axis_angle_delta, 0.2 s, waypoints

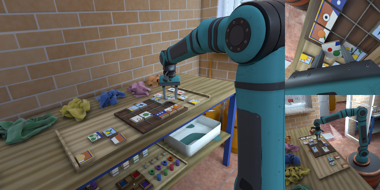R 656 -225 77, 0 0 -100, 67 74 0, 53. Camera -20 380 457, 79 -49 -37, -55 -83 -9

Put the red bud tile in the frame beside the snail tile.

position: -0.4 3.8 -0.1; rotation: 0.02 0.02 1.00 24.2; gripper: 4.3
